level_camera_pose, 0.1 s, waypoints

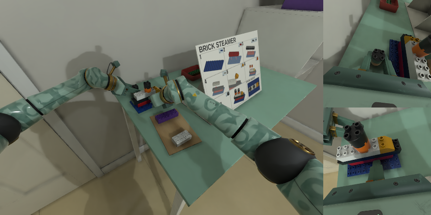R -29 372 460, -41 69 60, 82 -1 57, 0. L -132 365 542, 68 57 46, 57 -1 -82, 31. Base. Camera 394, 0 67 74, 100 0 0
R493593365459569560582499557000 L467591385568557546557499418031 B500500500

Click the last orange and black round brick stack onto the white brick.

R493595365459570558582500557000 L467582385568557546557499418000 B500499501
